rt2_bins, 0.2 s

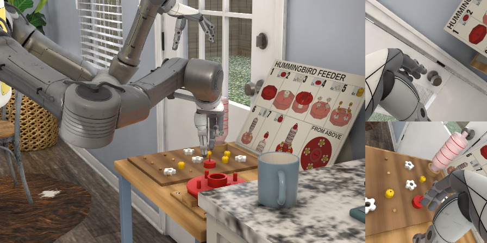R 626 -210 89, -1 0 -100, 44 90 0, 50, tips 13 17 134, 26 84 135, 7 83 135, -11 44 71. L 698 212 312, 18 27 -95, -98 3 -18, 104, tips 9 10 133, 25 -112 135, 6 -113 135, -11 -113 131. Base. Camera 273 -1521 508, 21 95 -25, 98 -22 -1

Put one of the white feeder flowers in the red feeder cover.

0 131 167 123 127 127 135 133 128 128 128 128 128 128 128 128 128 128 128 128 128 128 128 128 128 128 0 128 128 128 128 128 128 128 128 128 128 128 128 128 128 128
